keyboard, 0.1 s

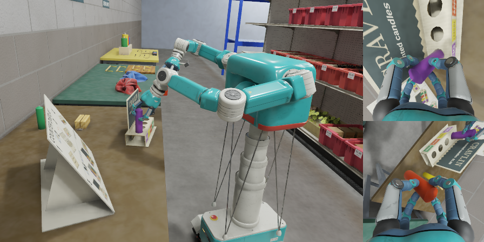R -67 303 1444, -35 81 -47, -91 -42 -3, 29, tips 0 -21 122, 23 0 122, 0 22 123, -20 0 122. L -161 393 1106, -55 83 12, 75 42 51, 30, tips 0 23 122, 21 0 122, 0 -21 121, -22 0 122. Base. Camera 523, 2 35 94, 100 -5 0

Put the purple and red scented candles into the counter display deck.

R> x14 L> f2 x15
